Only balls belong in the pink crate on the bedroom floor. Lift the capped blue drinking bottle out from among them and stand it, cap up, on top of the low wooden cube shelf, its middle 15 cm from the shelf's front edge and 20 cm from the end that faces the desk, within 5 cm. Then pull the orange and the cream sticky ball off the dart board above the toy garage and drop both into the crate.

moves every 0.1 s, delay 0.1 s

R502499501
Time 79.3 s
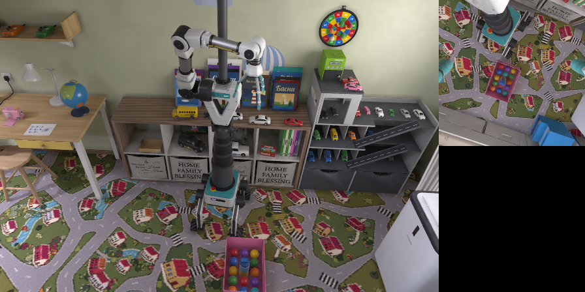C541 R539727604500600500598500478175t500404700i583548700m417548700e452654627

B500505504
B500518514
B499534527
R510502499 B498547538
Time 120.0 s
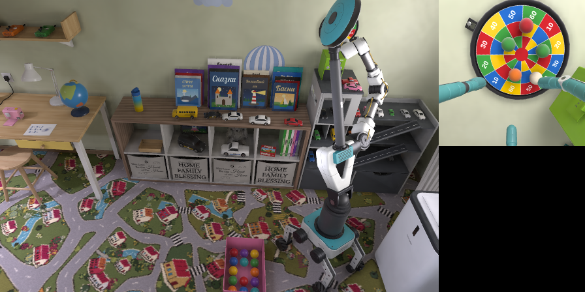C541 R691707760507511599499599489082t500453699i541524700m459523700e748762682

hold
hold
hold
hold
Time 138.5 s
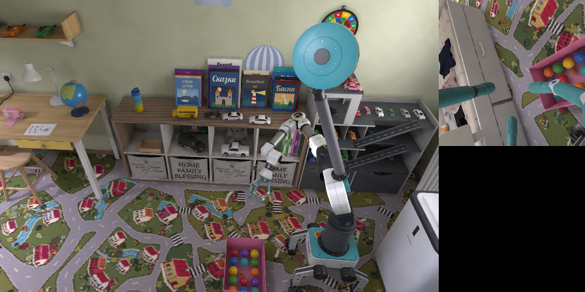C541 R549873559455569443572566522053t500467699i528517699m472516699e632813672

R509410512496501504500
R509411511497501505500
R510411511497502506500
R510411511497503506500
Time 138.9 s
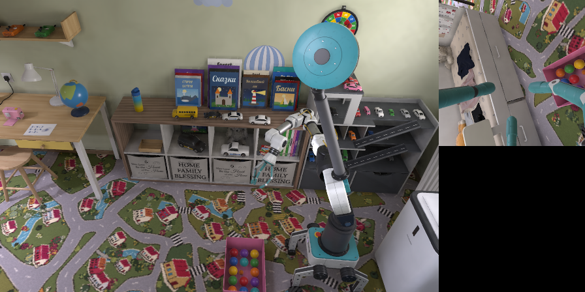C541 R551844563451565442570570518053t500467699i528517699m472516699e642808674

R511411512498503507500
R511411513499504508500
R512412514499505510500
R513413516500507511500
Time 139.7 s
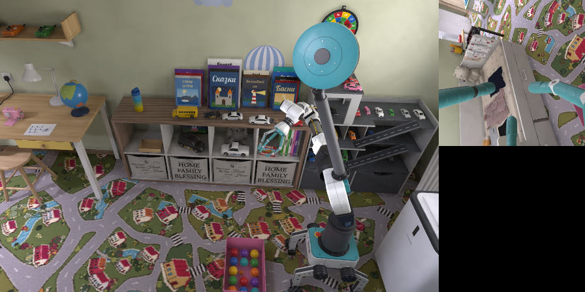C541 R556791574432552448555583509053t500467699i528517699m472516699e646802674

R511417528502514516500e496484497
R507419531502516515500e491482498
R503420534501517515500
R499422538501519515500
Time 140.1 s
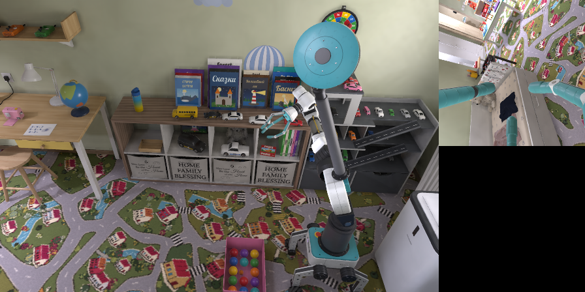C541 R558765585417540461542591504053t500467699i528517699m472516699e644796673

R495423540501521515500
R490427543501523514500
R483431546501524513500
R475437549501526511500
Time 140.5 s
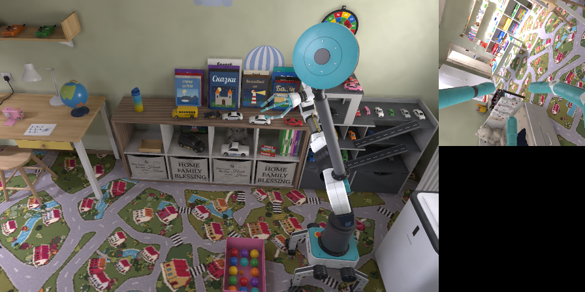C541 R555740599405526481527596497053t500467699i528517699m472516699e638787671

R467443552501527509500
R460450554501528508500
R455458557501529506500
R453467560502530505500
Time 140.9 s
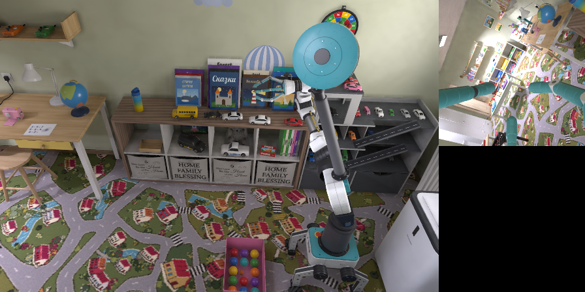C541 R544722618402517509516598492053t500467699i528517699m472516699e630778667

R454478563503532504500
R458489562505531502500
R464500559505530501500
R470507553505527500500
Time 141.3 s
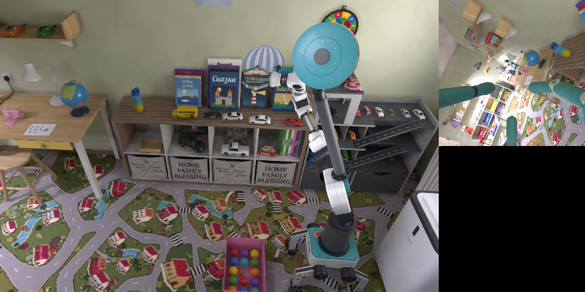C541 R528715643411513544510599490053t500467699i528517699m472516699e622771662

R476512547505523500500
R483511535505518500500
R491507521
hold
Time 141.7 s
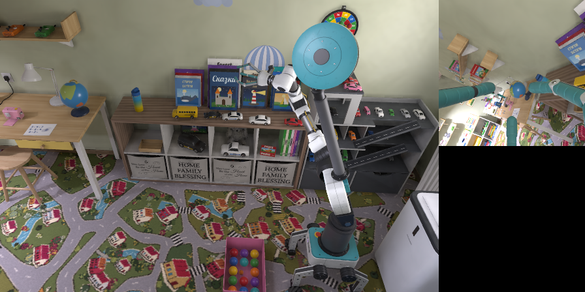C541 R523718657422511562509599493053t500467699i528517699m472516699e619772661

hold
hold
hold
hold
hold
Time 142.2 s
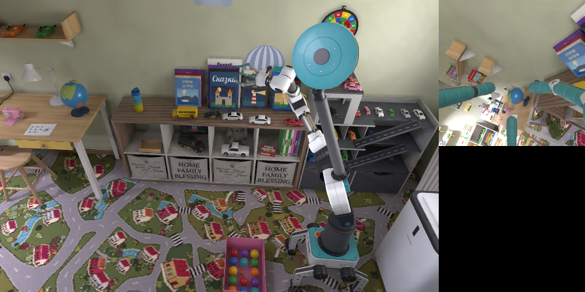C541 R522718658424510564508599494053t500467699i528517699m472516699e618772661

B500499498
B501498491
B502496481
B504493470
B505491460
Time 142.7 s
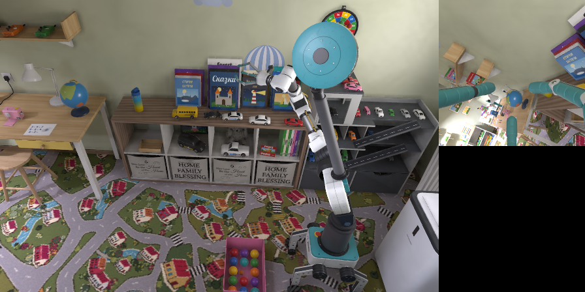C541 R525718663426510566508599493053t500467699i528517699m472516699e622772663

B506489451
B506487443
B507485436
B508484429
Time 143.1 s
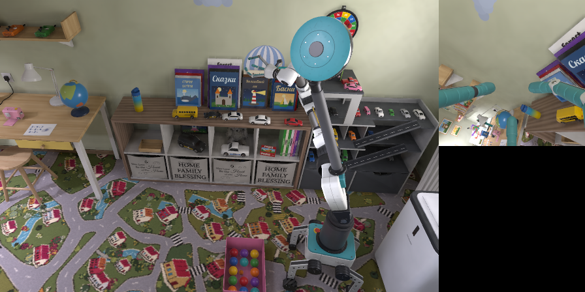C541 R544718688435510576507599492053t500467699i528517699m472516699e640772675

B509483424
B509483421
B508482419
B508481417
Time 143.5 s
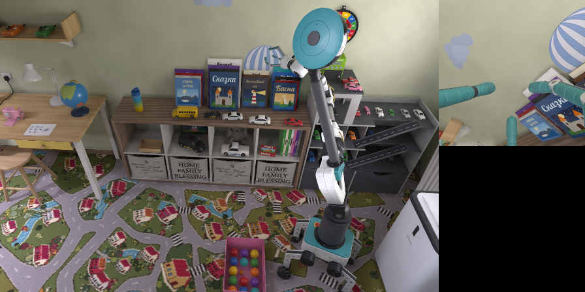C541 R586719725456511589505599491053t500467699i528517699m472516699e680772689

B509481418
B509482420
B509483423
B508484427
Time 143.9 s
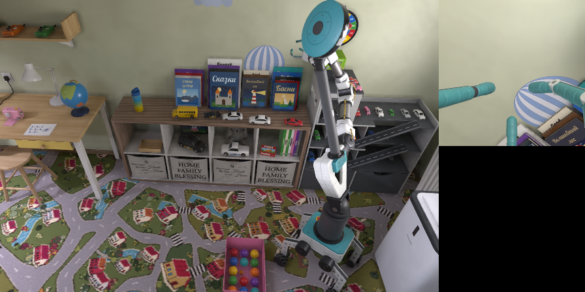C541 R634719750478511597503599490053t500467699i528517699m472516699e716772693

B507485433
B506487441
B506489449
B505491457
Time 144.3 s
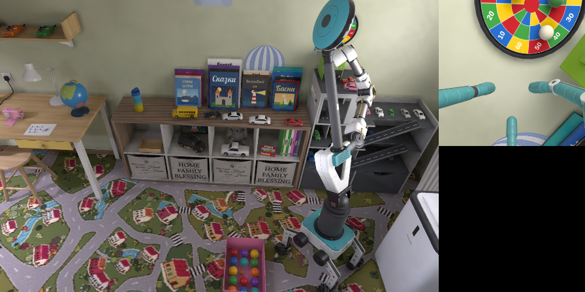C541 R671718760495510599501599490053t500467699i528517699m472516699e738772691

B504493467
B503495477
B502497487
hold
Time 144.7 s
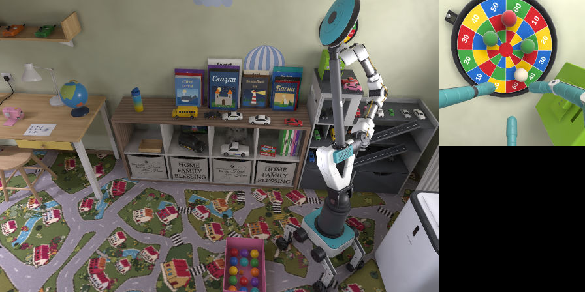C541 R695718763506510599500599490053t500467699i528517699m472516699e754772687

hold
hold
hold
hold
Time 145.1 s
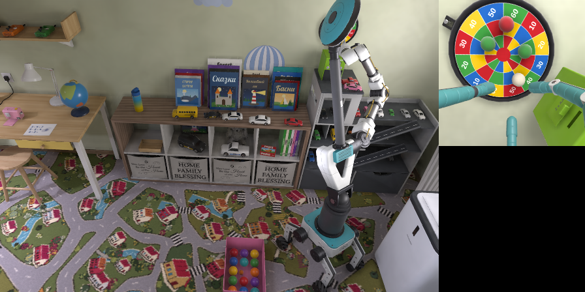C541 R695718763506510599500599490053t500467699i528517699m472516699e754772687

R501504513
R501509529
R501516545
R502518553
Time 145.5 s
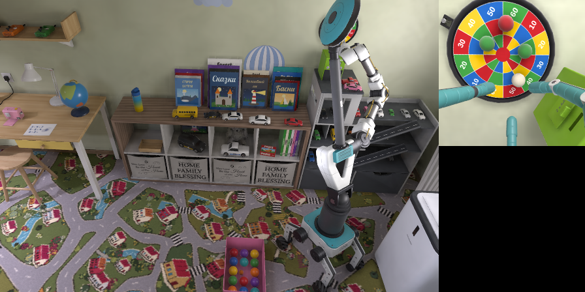C541 R695719766506511599500599489053t500467699i528517699m472516699e754773687

R502517555
R502514553500500500500
R502511548
R502507543
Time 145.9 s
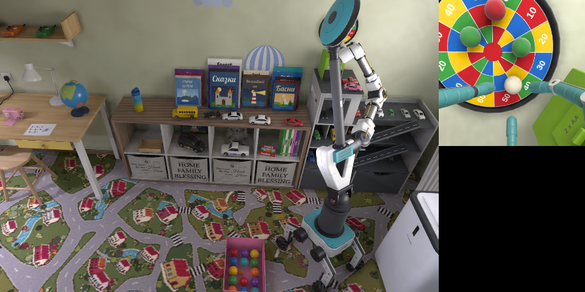C541 R696726786507511599500599489053t500467699i528517699m472516699e752778691

R502504535
R502502528e494501504
R501501518
hold
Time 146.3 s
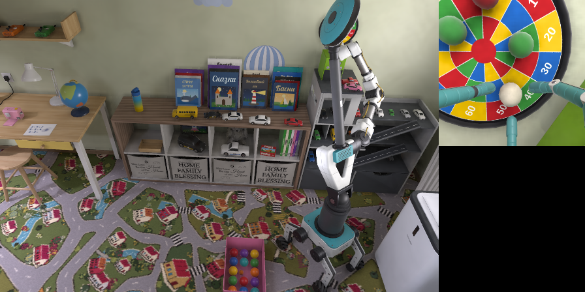C541 R697728797507512599500599488053t500467699i528517699m472516699e750778692

hold
hold
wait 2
Rt500505500i495497500m504498500
Rt500510500i491494500m509495500
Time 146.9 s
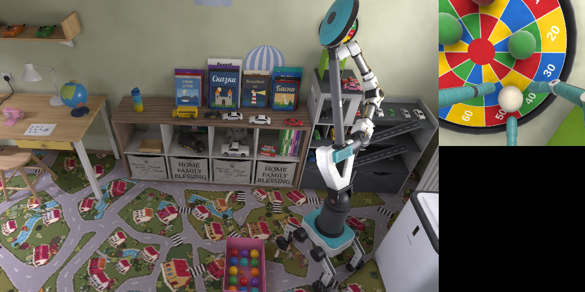C541 R697728800506511599500599489053t500467699i528517699m472516699e750778692

Rt500511500i490494500m510494500
Rt500511500i490494500m510494500
Rt500501500i499499500m501500500
Rt500504498i493496497m506496497
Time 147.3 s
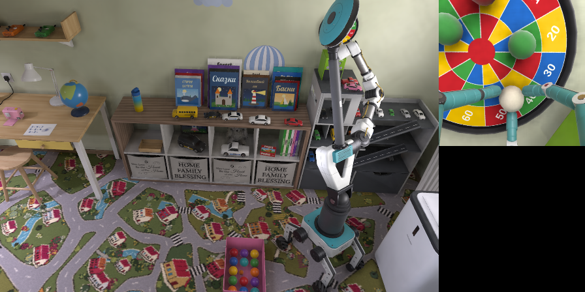C541 R697728800506511599500599489032t500477699i519511700m480511699e750778692

Rt500509496i486492494m513492495
Rt500512496i484491494m515491494
R499497493t500511497i486492495
R498496484t500510497
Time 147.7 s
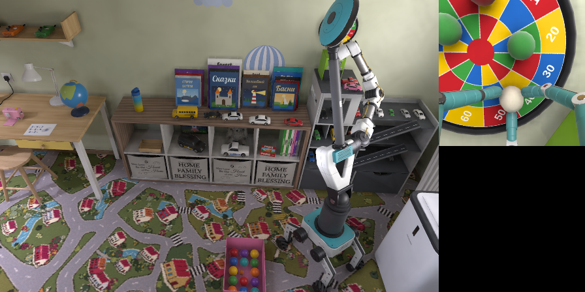C541 R697728800506511599500599489030t500478698i518511699m481510698e750778692

R498493472
R497490461
R497487451
R496483444t500506499i489494497m511494497
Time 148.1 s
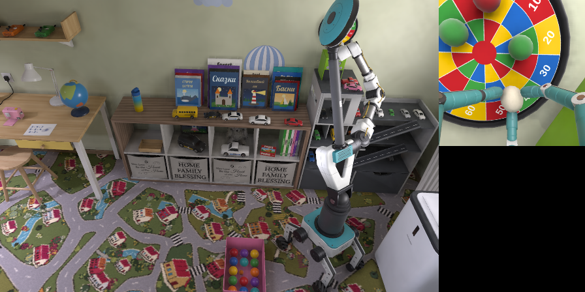C541 R696727791506511599500599489028t500479698i517510698m482510698e753778691

R496479439t500504499i492495497m508496497
R495476438
R496479448t500505499m509495498
R497486467t500506499i491495497m509495498
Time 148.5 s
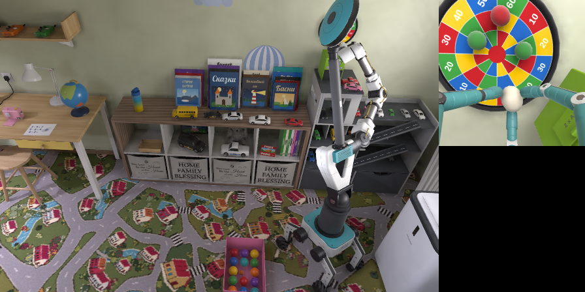C541 R695721775506511599499599490028t500479698i517509698m482510698e753775689

R499493484
Ri491496497m509495497
hold
hold
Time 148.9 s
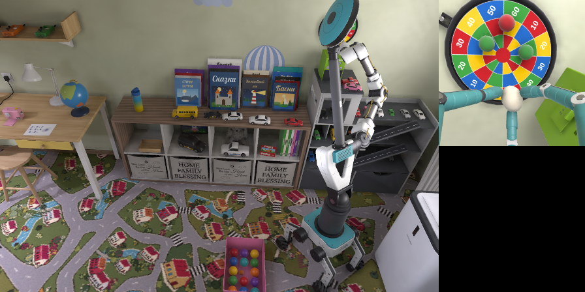C541 R695719768506511599500599489027t500479698i517509698m483510698e753773688

Rt500505499i493496498m507495498
hold
R489500496499499499500e499498500
R470503492497497497500
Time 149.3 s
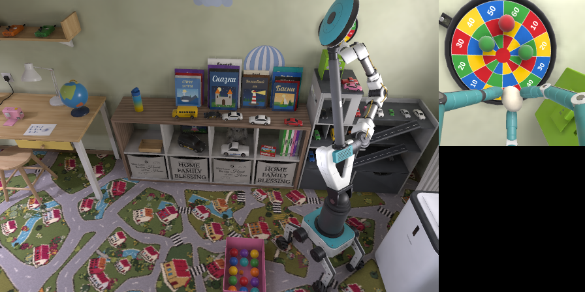C541 R695718767506511599500599489027t500479698i517509698m482510698e753773688

R448507487495495495500
R431511483494493493500
R422514481493492492500
R419516479493492492500
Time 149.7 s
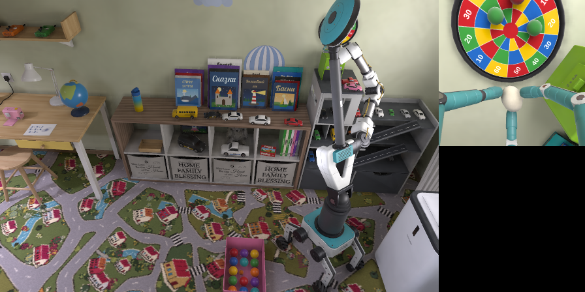C541 R679722764502516599506599484027t500479698i517509698m482510698e746768690

R419518477492492492500e451482509
R419521475492493491500
R422524473491493490500
R424529469491494490500
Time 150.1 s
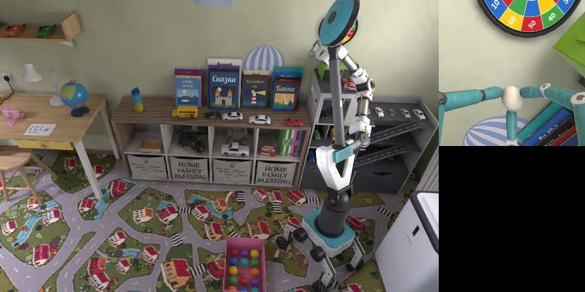C541 R653728757496524597516596477027t500479698i517509698m482510698e730762693

R426533468491494489500
R427535466492495489500e448489499
R430538465492496489500e449486494
R432540464491496489500e448486491
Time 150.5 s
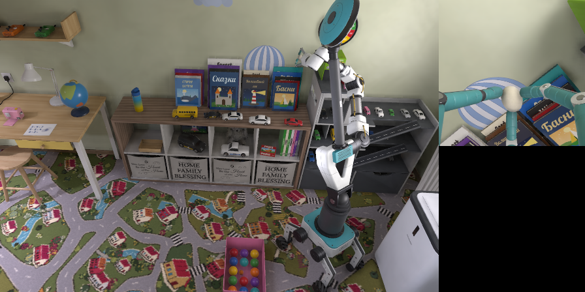C541 R626742746493535593531590468027t500479698i517509698m482510698e708756693

R436544463491496489500e450487489
R439548464490496489500e450491489
R443552463490497490500e453492487
R447556462490497490500e454495487
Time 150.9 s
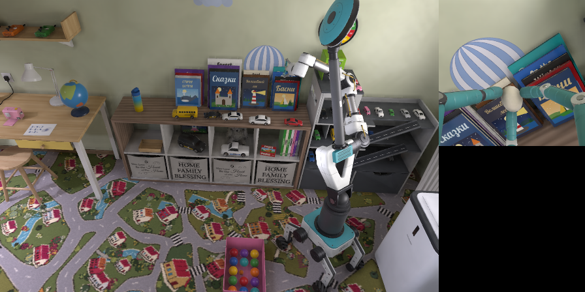C541 R606757734495546589543581461027t500479698i517509698m482510698e692751688

R451560463490497490500e456498487
R454562463490497490500e456501487
R458564463489497491500e458504488
R460566463489497491500e458508489
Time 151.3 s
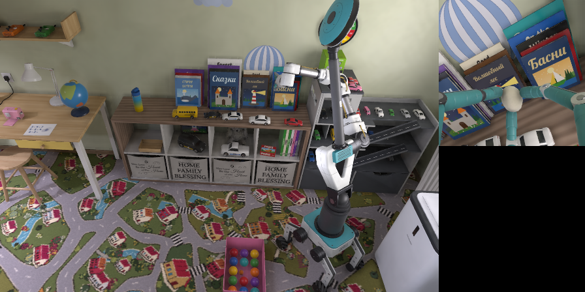C541 R593775724498554584551573455027t500479698i517509698m482510698e681750685

R464568464488497492500e460512491
R468571465488496492500e462518495
R470573466487496493500e465520496
R473573467487496493500e465522496
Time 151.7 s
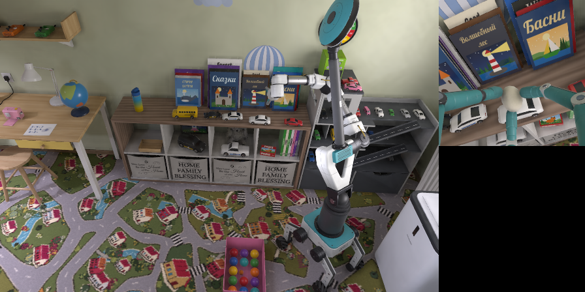C541 R580801711501565576560560447027t500479698i517509698m482510698e665754680

R475574467487495493500
R477575469487495493500
R479577471487495494500i494496498m508496497
R481578473487495494500
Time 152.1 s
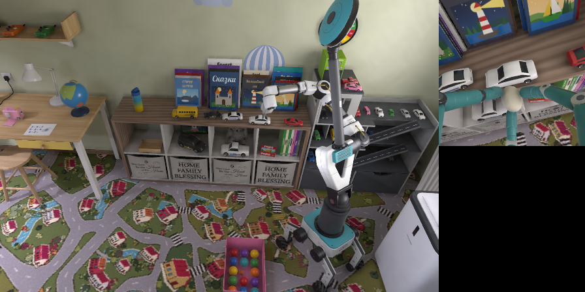C541 R573823702503574567567549443027t500479698i517509698m482510698e657760680

R483579474488494494500
R485581477488494495500
R487582478488494495500
R489582480488495496500
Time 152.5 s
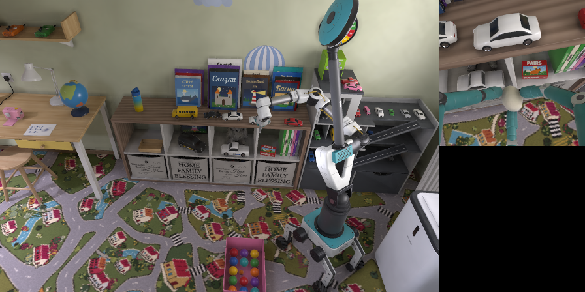C541 R568849694504582557573536442027t500479698i517509698m483510698e649774682

R491583481489495496500
R493583483489495496500
R496584486490495497500
R498585487490495497500
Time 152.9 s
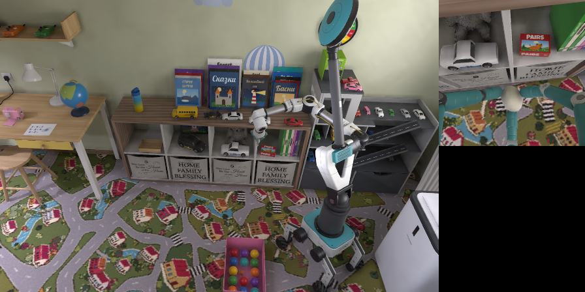C541 R565880687506589545578524442027t500479698i517509698m483510698e643795683

R501585488491496498500
R502586489491496498500
R504585490491496498500
R506585490491496498500
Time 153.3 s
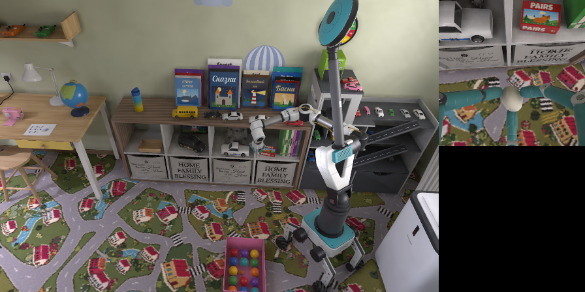C541 R565908683507593536581516444027t500479698i517509698m483510698e641812683

R509585490492496499500t500505498i494498498m507495497
R511585489492496500500
R513584489492497500500
R515583489492497500500
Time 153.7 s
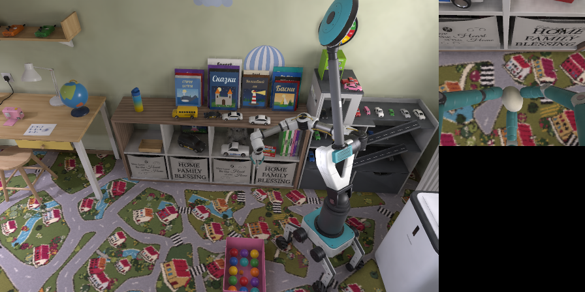C541 R568932680507596528583510446027t500479698i517510698m483510698e641825682

R515579489493497500500t500506498i492495497m508494497
R515574490494497500500t500506499i493496498
R513567491495498500500
R512559492495498500500
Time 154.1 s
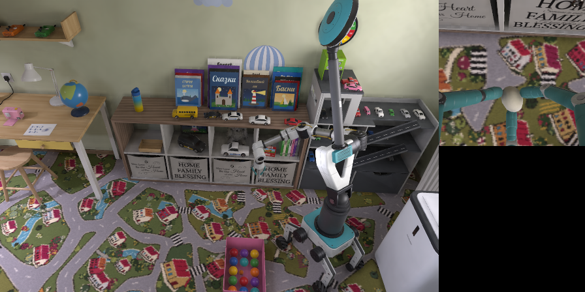C541 R573958676507598521585505448027t500479698i517510698m483509698e644841678

R509545493496498501500t500505499i494496499m507495498
R506527496
hold
hold
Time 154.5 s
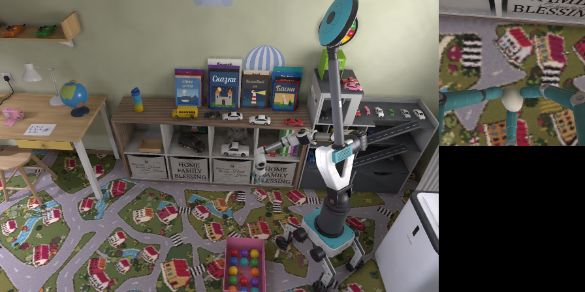C541 R575972674507598517586503449027t500479698i517509699m482509698e645852673

hold
hold
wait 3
R501499501
hold
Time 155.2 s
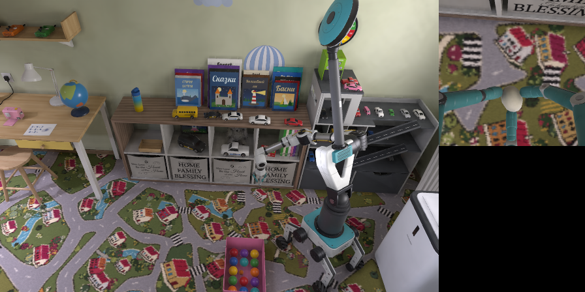C541 R575973674506598517586503449027t500479698i517509699m482509698e645852673

hold
hold
hold
B500501502
B499502509
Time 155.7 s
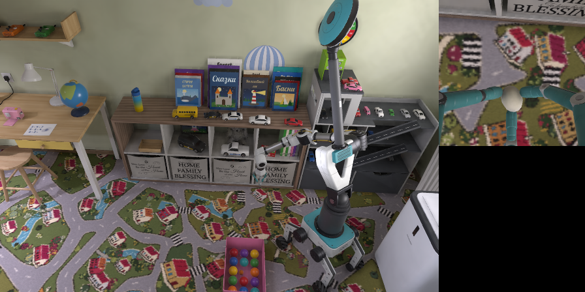C541 R575973674506598517586503449027t500479698i517509699m482509698e645852673

B497504519
B496507530
B494510540
B493511549
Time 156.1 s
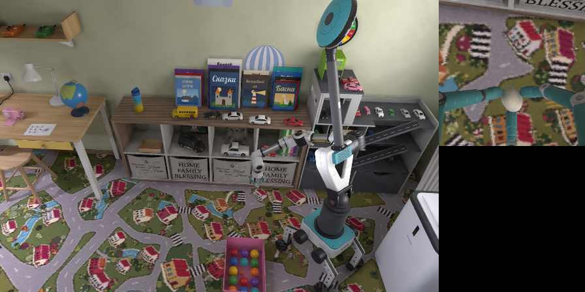C541 R567973665505598517589503455027t500479698i517509699m482509698e639852670

B492513558
B491514565
B489515571
B489516576
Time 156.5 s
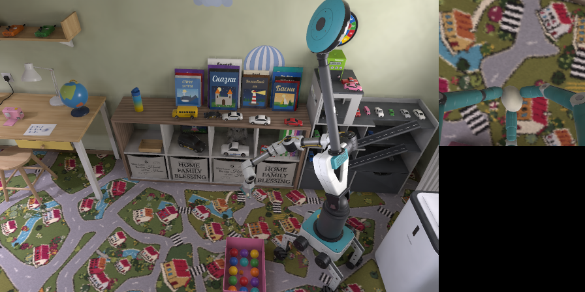C541 R547973637502598518596503471027t500479698i517509699m482510698e618852655

B488517579
B488518581
B488518582
B488518582
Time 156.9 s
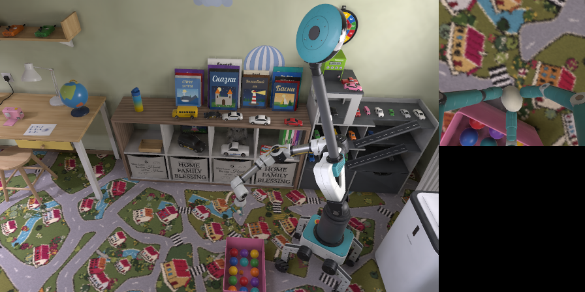C541 R528973596498598518600503494027t500479698i517509699m482509698e594852630

Ri493497497m508496497 B488517580
B489516576
B490515571
B490515565
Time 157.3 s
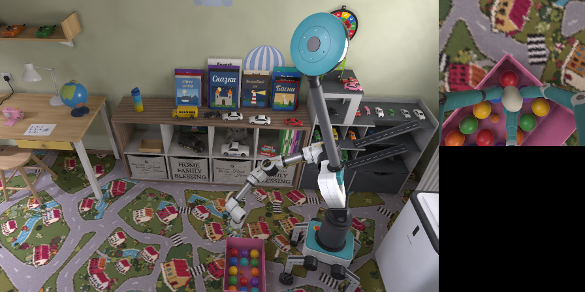C541 R520973552494598517598503517027t500479698i517509698m483510698e576852600

B491513557
B493511549
B495509540
B496507530
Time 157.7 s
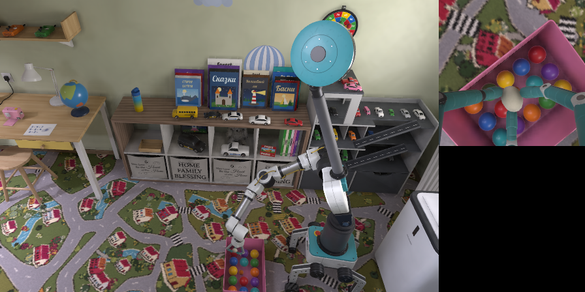C541 R521973520491598516594503533027t500479698i517510698m483510698e567852575

B497504520
R501498500 B499502510
hold
hold
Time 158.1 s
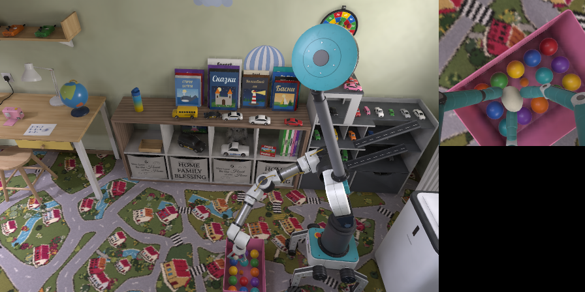C541 R522973510490598515593503538027t500479698i517510698m483510698e565852565

hold
hold
hold
R511510505499499500500
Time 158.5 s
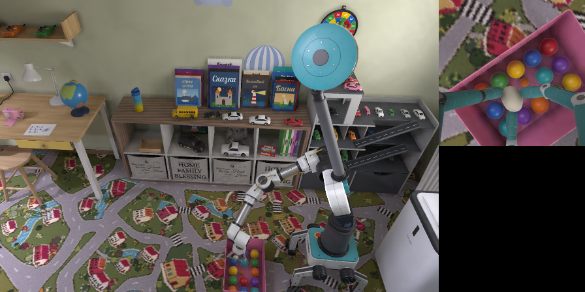C541 R522973511490598515593503538027t500479698i517510698m483510698e565852566

R522523510497498499500
R534538516496497498500
R540546519494497498500i494496498m507496498
R544553520494496498500
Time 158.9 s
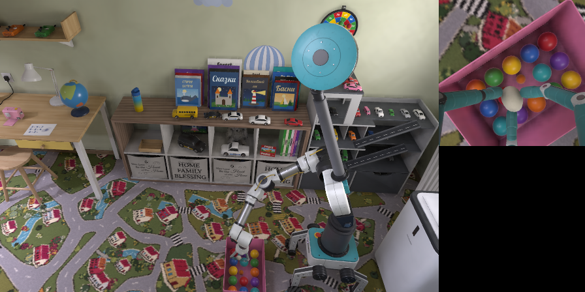C541 R530983514492599511592503540027t500479698i517509698m483510698e567857572

R543557521494496498500
R536559517495497498500
R526559513496498499500
R515557509
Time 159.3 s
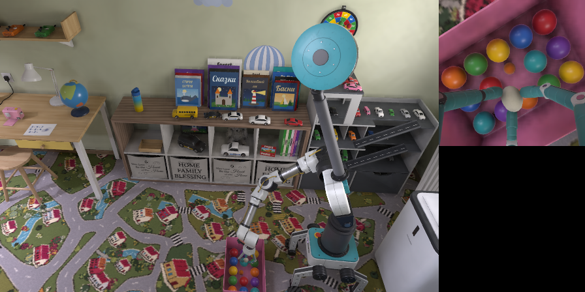C541 R541999519493600506590504543027t500479698i517509698m483510698e572865576

R508554504
R503547502t499507498i492496498m508494498
R501540501t499508497i490495496m510493497
R501526502t499510497i488493496m511492497
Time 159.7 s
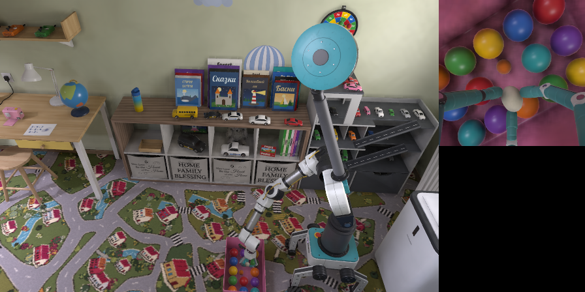C541 R544999521494600504590504543027t500479698i517509698m483510698e582877569

R501513501t499509497m512492496
Rt499507498i491495497m510494497
Rt499504499i495496498m508496497
hold
